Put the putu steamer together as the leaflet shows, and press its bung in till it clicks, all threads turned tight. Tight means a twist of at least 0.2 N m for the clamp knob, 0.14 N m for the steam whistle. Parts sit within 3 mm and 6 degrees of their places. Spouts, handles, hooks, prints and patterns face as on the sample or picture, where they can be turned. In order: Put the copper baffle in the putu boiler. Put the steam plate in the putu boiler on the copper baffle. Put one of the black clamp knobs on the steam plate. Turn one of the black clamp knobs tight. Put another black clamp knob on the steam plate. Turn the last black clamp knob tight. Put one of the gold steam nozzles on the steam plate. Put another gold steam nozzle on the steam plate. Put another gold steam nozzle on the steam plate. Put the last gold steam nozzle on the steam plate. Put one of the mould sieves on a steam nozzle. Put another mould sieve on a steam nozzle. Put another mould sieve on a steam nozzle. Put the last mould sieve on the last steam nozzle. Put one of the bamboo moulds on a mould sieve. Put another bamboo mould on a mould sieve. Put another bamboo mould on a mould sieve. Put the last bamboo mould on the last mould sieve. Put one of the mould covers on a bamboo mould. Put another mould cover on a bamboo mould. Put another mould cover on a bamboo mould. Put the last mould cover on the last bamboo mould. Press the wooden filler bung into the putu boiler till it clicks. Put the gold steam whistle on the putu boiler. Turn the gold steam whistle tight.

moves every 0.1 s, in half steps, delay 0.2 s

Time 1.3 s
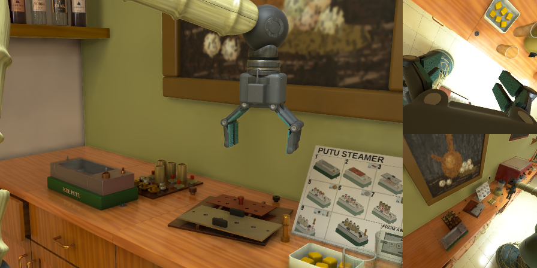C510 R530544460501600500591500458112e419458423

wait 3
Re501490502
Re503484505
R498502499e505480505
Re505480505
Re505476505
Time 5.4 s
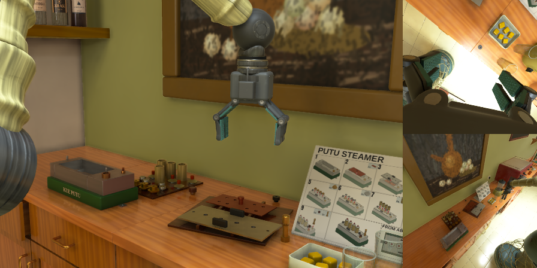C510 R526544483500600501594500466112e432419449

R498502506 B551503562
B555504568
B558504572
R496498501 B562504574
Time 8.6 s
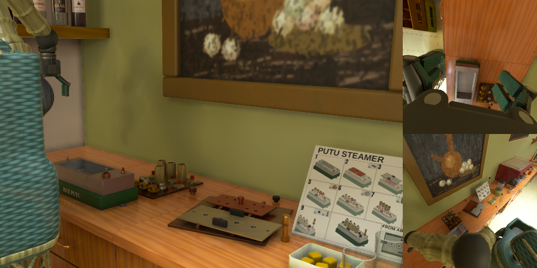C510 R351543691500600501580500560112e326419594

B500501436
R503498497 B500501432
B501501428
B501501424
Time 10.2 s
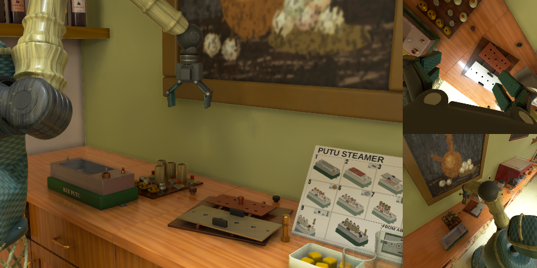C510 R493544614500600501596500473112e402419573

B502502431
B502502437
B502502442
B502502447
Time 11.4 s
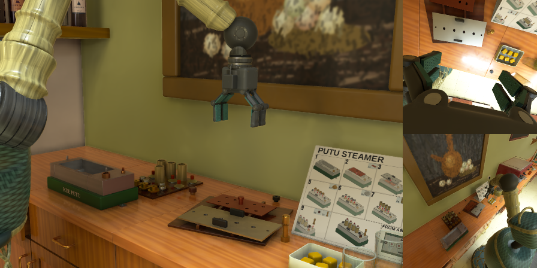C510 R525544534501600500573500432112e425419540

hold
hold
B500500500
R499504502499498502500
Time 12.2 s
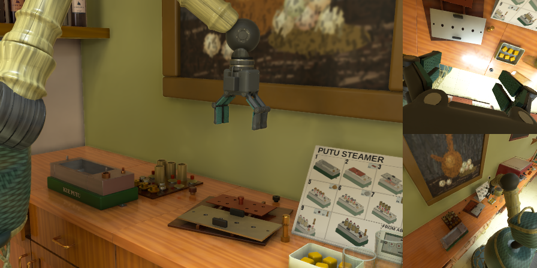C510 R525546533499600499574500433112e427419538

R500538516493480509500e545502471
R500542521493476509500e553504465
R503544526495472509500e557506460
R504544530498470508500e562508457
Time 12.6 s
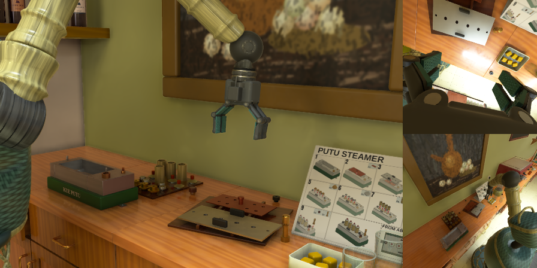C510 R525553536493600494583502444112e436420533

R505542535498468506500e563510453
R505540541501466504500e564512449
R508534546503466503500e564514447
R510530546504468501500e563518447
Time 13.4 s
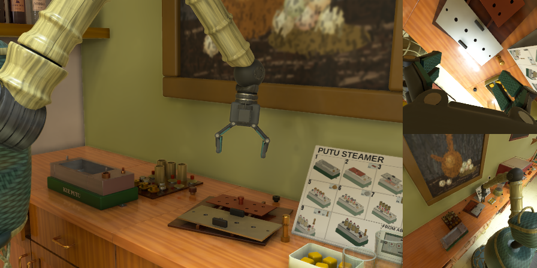C510 R529570554492599490599507490112e463426514

R514504545510478494500e539520455
R512502539510482494500e533520462
R512500532510486494500e528516468
R510498525507490496500e522512475
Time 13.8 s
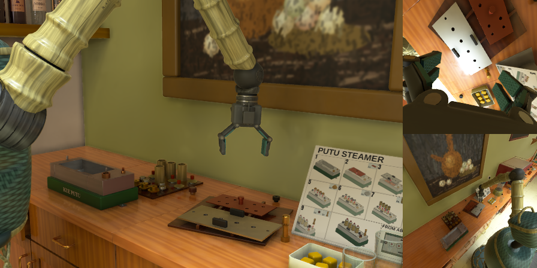C510 R532571564497600495600503509112e473430505

R505496518505492497500e516508481
R501498511e508504488
hold
hold
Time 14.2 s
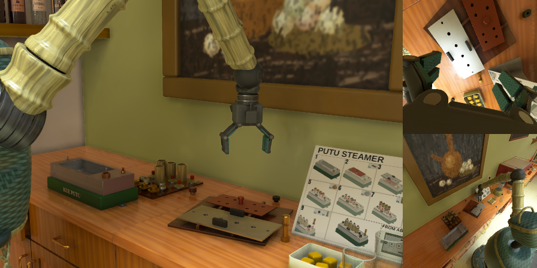C510 R534571569500600500599500516112e478433500

hold
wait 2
R499502502500498500500
R496506507500496500500
R492512512499494502500e514512502
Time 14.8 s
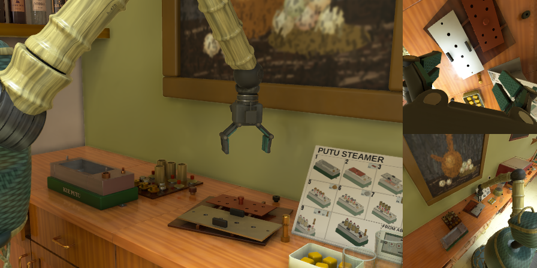C510 R534571569500600500599500516112e479433499

R488518520497490503500e522520502
R487524525497486503500e530526504
R483532531496482505500e534532505
R482534534498480506500e540540507
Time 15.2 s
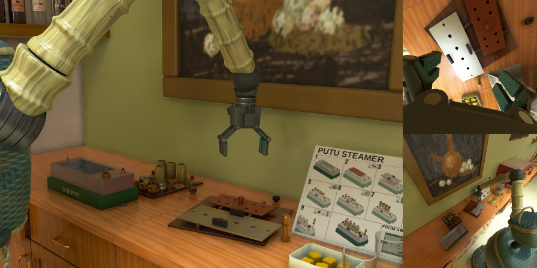C510 R532574572499600499597502523112e481436500

R479538538498478506500e544546506
R478538542498476506500e546550505
R480540542498474506500e549558503
R482540543501474504500e550562499
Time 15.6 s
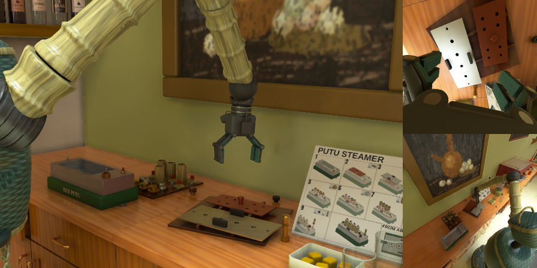C510 R528582580495600496592506538112e490444502

R482538543501474504500e551566497
R486536542501474502500e551570495
R491534541503476503500e550572493
R494534538504478501500e546574492
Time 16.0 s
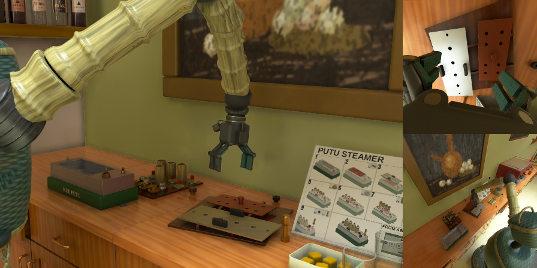C510 R524591590492599493583510555112e500457503

R499530535504480499500e542574489
R505526533504482499500e539574486
R511522528506484500500e536572483
R514522523507486498500e533570480
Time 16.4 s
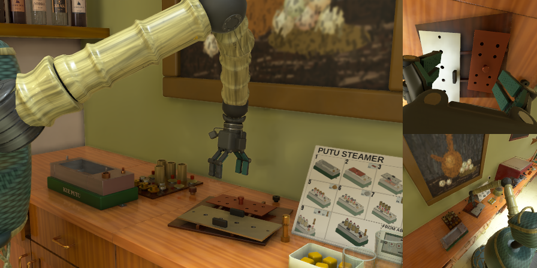C510 R523597597493600494573510567112e510473502

R518518517505488495500e528564481
R521514514504490495500e524560480
R524512511503492497500e522558481
R523512508505494497500e518552480
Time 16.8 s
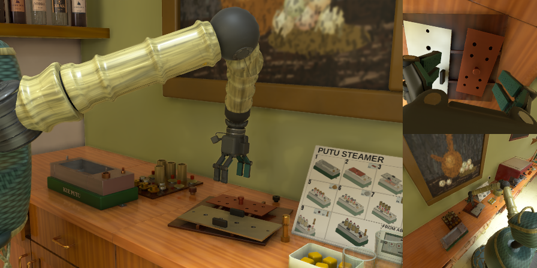C510 R527602602495600497565506576112e517488498

R524510504504496495500e514544481
R522506502504496495500e511536484
R518504501e508530486
R513504499501498496500e507524491
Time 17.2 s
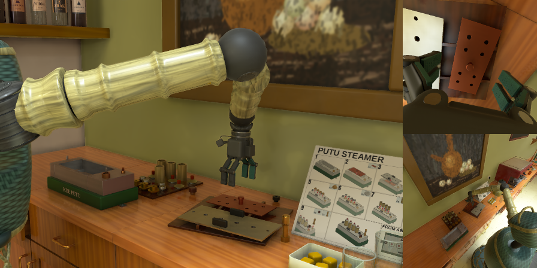C510 R532605604498600499562502579112e521500495

R509502498e504516493
R506500500
R502500501
hold
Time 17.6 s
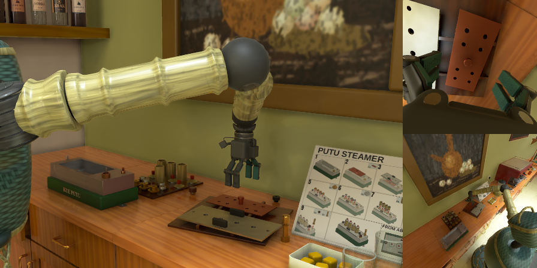C510 R535605604500600500560500580112e523505492

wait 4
R498498501
hold
hold
R498502499500500500460
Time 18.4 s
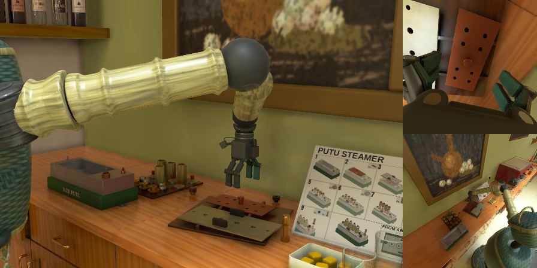C510 R535605604500600500561500580112e523505492

R494514498500500500460
R493530496500500500460
R491548495500500500460
R492556498502500501462e505528504
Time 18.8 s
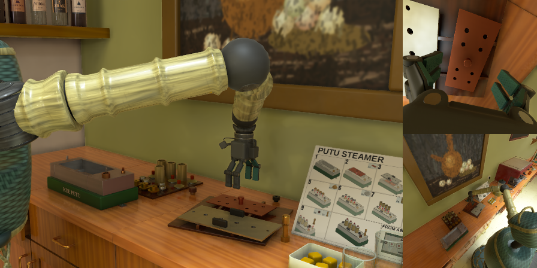C510 R535607604500600500561500580101e523505492

R494546498
R496530499
R498514499
hold
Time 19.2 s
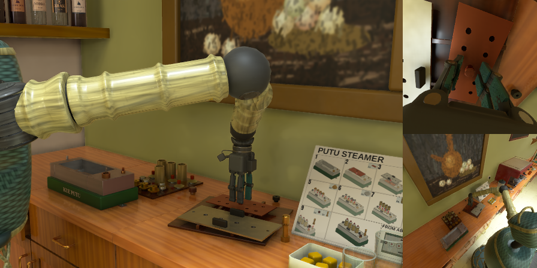C510 R534617603500600500561500580038e524510494

hold
R499498502500500500472
hold
R498500499
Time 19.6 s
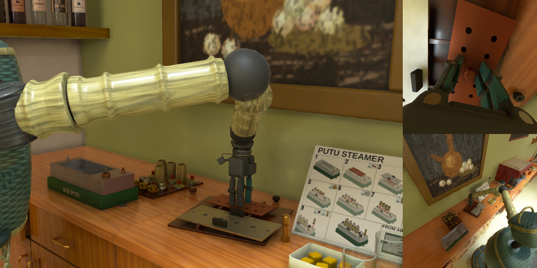C510 R533619603500600500561500580038e524511494

hold
hold
hold
R498486501
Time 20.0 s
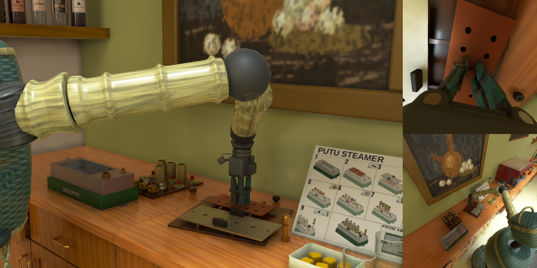C510 R533619603500600500561500580019e524511494

R495472503
R480454513501500498492e496478499
R457442521e495478509
R432448537
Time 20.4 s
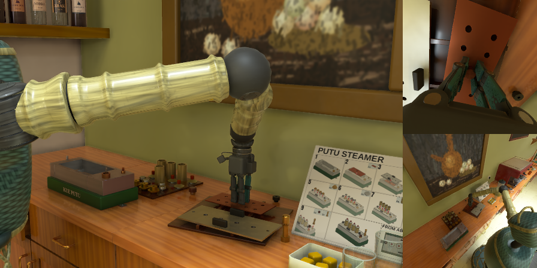C510 R533617603500600500561500580017e524509494

R412464548500502500500
R402474554e488478557
R402474554499502502500e488484559
R405474552499502502500e485482560
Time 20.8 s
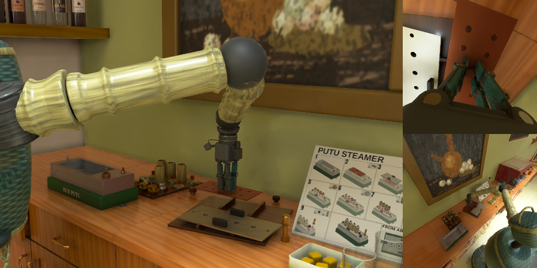C510 R520608610501600501561499579017e522503499

R405472550e481478561
R403472550500502500500e479478561
R399472549e476476564
R398472546e474474565
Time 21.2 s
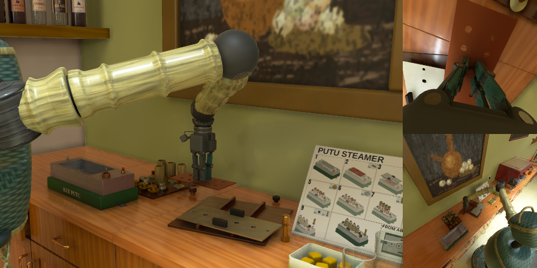C510 R499603621500600500562500578017e518499512

R399474543500502500500e475480560
R398474538
R399472536
R397472536502502501500e467480559
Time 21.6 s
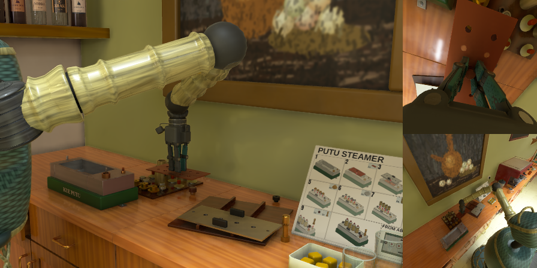C510 R476598631501600500563500577017e512494526

R395474533e465484559
R394474529499502502500e461480560
R396472525e459478559
R394472523e457478557
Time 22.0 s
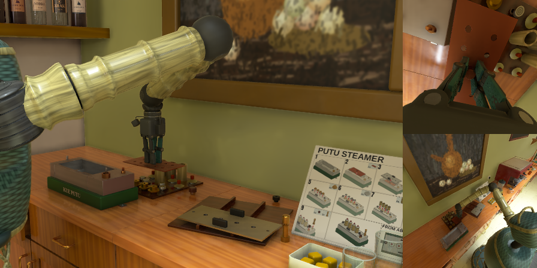C510 R454593638501600500565499576017e505489539

R393474520500502500500e453478558
R393474518e449478556
R393472518e447478556
R393474518500502500500e446480553
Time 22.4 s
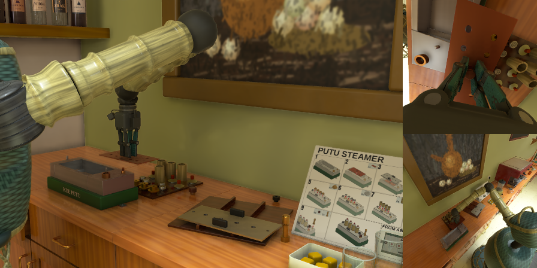C510 R430588643500600500566500575017e495485552

R393474518e443482555
R394484516e441488554
R403496514e444494551
R435520509501502502500
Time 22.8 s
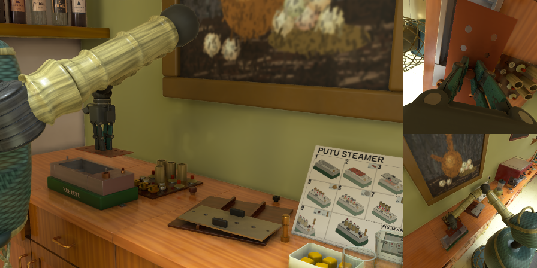C510 R410584646501600500567500574017e482480565

R471534507
R494536500
R502524499500500500500
R501514498
